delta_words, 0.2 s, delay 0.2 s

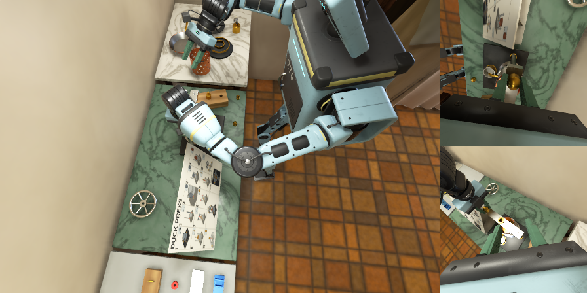R -121 598 602, -50 74 -45, -65 1 76, 50. L -148 759 394, 0 100 0, -99 0 14, 26. Base. Camera 1801, 0 93 37, 100 0 0

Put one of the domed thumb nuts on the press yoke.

R right 0 L down 3 away 1 tipaway 0 close 4 B500500500
